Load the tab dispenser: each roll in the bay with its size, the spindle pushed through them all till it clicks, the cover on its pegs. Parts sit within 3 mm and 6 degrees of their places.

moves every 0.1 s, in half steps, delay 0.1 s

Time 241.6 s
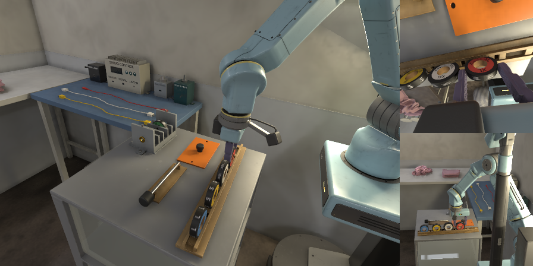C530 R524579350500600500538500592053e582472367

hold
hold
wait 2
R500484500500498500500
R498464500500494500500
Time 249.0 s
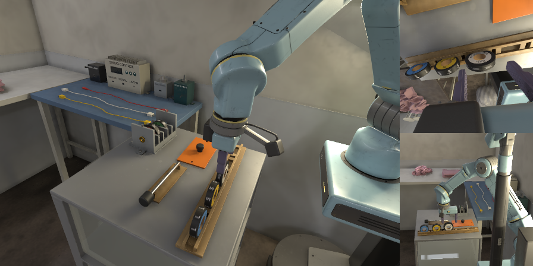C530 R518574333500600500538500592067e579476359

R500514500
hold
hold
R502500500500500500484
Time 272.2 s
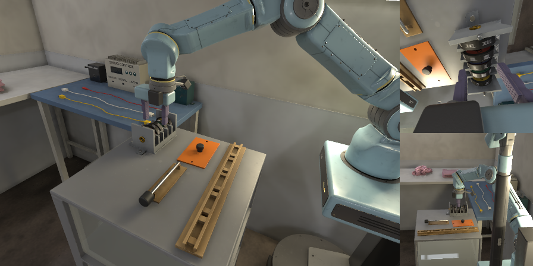C530 R481571381500600500410500543047e559496391

R506496395
R500520380
R502520379500498500500
R502518379
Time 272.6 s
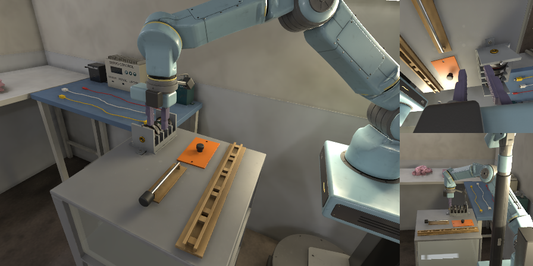C530 R483567361500600500410500543030e560494380

R502516379
R501516388
R500518396
R499526414
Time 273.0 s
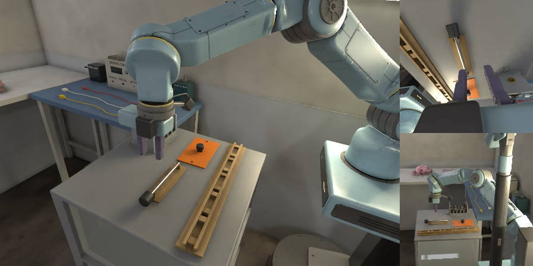C530 R484571335500600500409500542030e557499366

R499530440
R498528470
R497524490
R498514500
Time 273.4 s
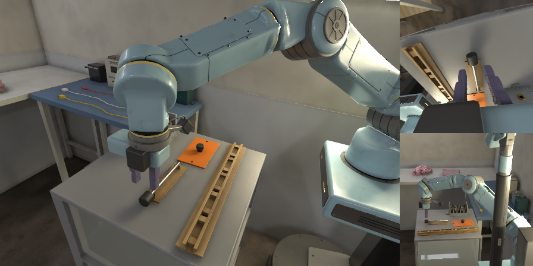C530 R484577322500600500409500542030e555506357

hold
hold
hold
hold
R500512500
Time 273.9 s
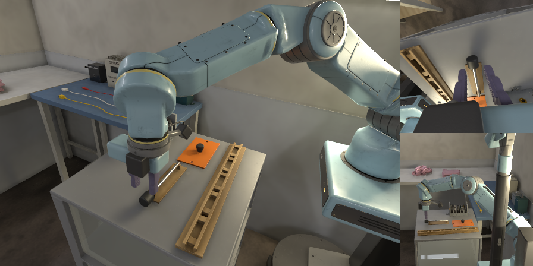C530 R483578321500600500409500542030e554507357

R500524502e493510507
R498536502e491516507
R498538500e490518503
R500530498
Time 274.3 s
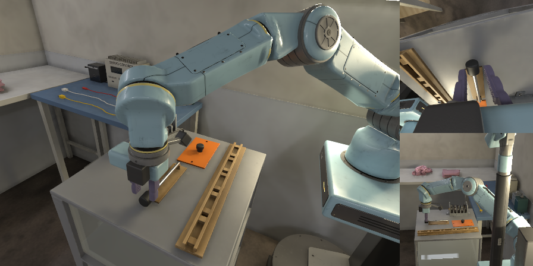C530 R483584322500600500409500542030e553509358

R500520500
hold
R500502500
R500498500500500500470
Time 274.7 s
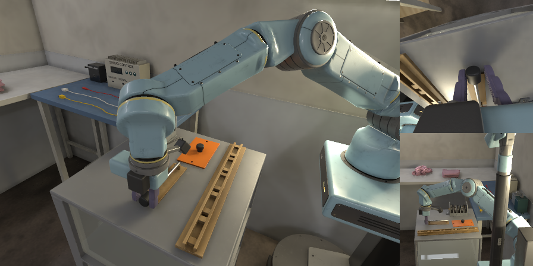C530 R483588322500600500409500542030e552511358

hold
R500500500
hold
hold
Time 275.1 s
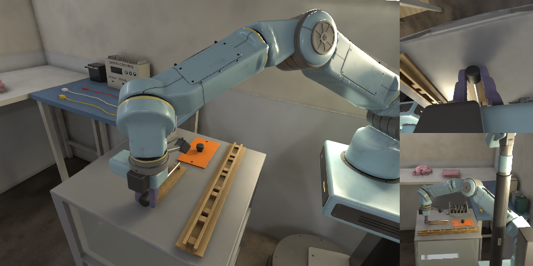C530 R483588322500600500409500542023e552511358

hold
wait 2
R500486500
R498472502502500504500
R487464507507500513500
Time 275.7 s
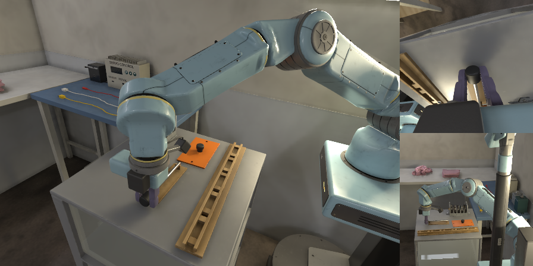C530 R483587322500600500409500542022e552511358

R467466513510500521500
R434480525512500529500
R403496540517502535500
R399506540517502533500
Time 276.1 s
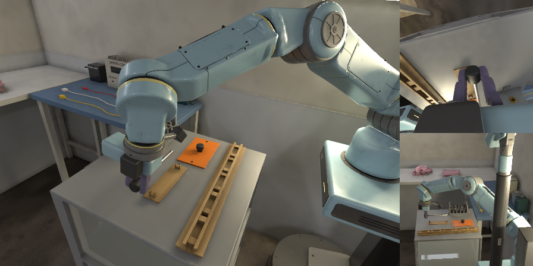C530 R476580325485599506410484541022e554508356

R413506535514500529500
R432506534512500525500
R454508532507502517500
R480508526
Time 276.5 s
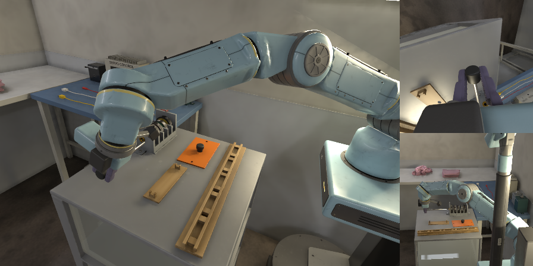C530 R457581333465592517416461539022e550519353

R496510522500500500500
R503506512
hold
hold
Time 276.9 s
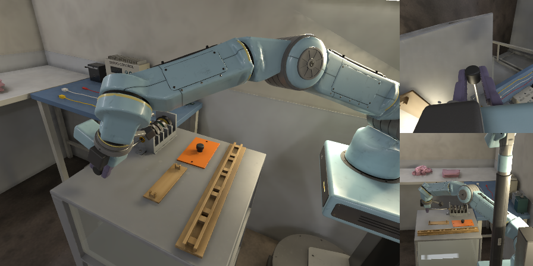C530 R454583337463591518418459539022e549520355

hold
hold
R500500504
R503502508
R503502510
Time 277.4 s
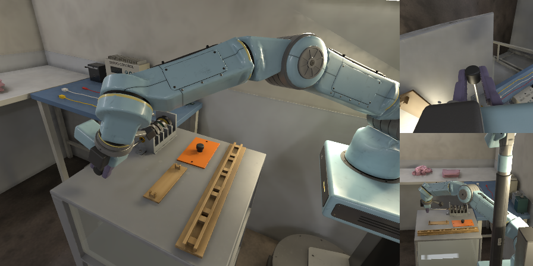C530 R455583338463591518418459539022e549520355

R505500510
R505500510
R505500510
R502498506500500498500
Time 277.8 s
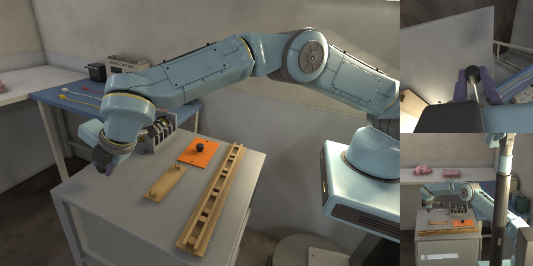C530 R455583340463591518417459538022e549518357

R502498502
R500500500500500500500
R500500500
hold
hold
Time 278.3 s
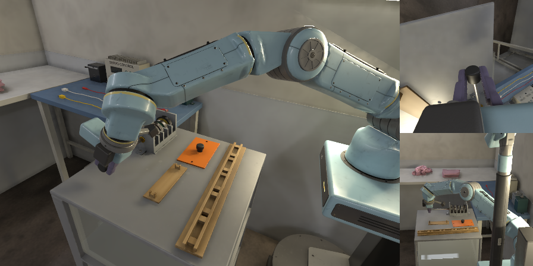C530 R456583340463591518417459539022e549517357

R507500513
R514500529
R519498543
R524498546
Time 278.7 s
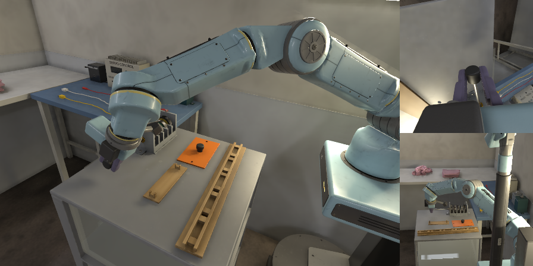C530 R458583344463591518417459539022e550514360

R524500550
R524500552
R524500552
R524500548
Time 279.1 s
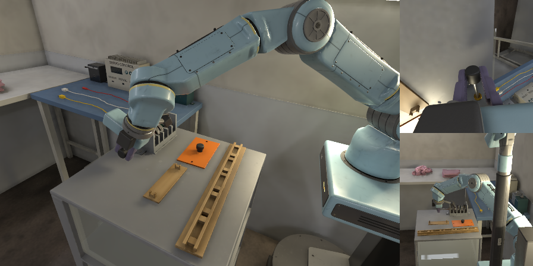C530 R463583355463591518417459539022e553505367

R521500542
R517498535
R514500529
R512500523
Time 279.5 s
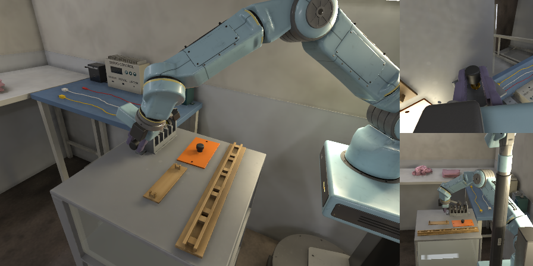C530 R467583364463591517417459539022e556499373

R510502519
R507500515
R505500510
hold
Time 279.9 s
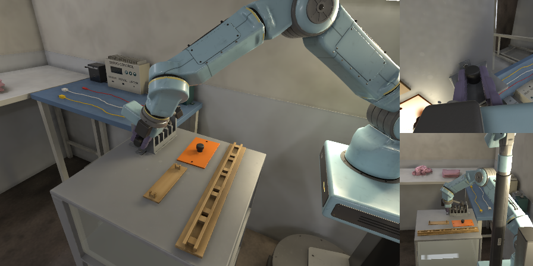C530 R469583367463591517417459538022e557497375

hold
hold
hold
R504500504
R502500500
R500500498
R500500496
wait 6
R500502498500500500514
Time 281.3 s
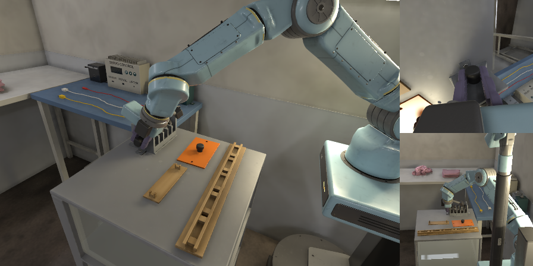C530 R469583367463591518417459539022e557498375

R500502498500500500509
hold
hold
hold
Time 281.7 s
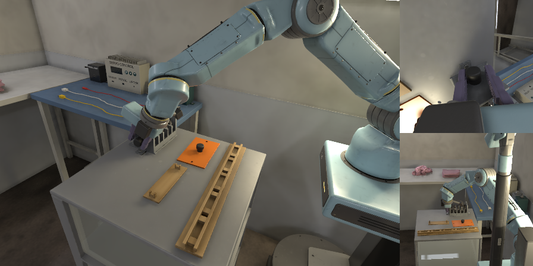C530 R469584367463591518417459539032e557498375

hold
R508486495e507490507
R515470491e514478505
R519446488498504498500
R523436486498510494503
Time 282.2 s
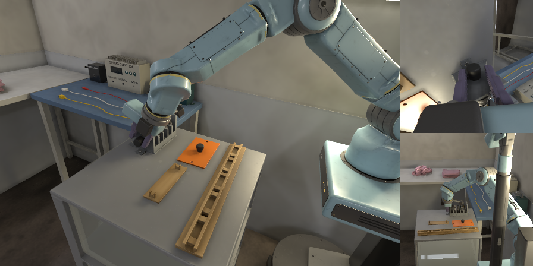C530 R470580366463591518417459539032e559495376

R529434492493524489500
R540444499488538481497
R561472509484544479500
R580504516484544481500
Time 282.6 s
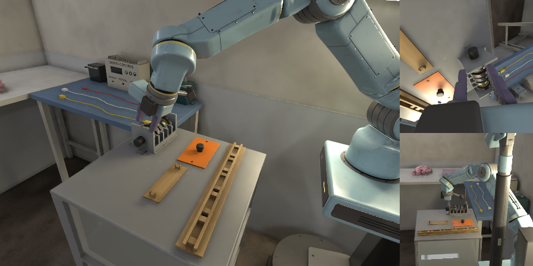C530 R477567365474595518423468555034e564489375

R590516519482544481500
R592520517480544482500
R590520517481542485500
R583522513481540487500
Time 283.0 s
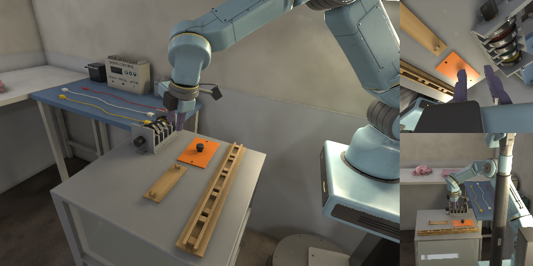C530 R495569368491599511442486580030e570481379

R563530509483530491500
R539536507490518495500
R520536504496510496500
R508528501
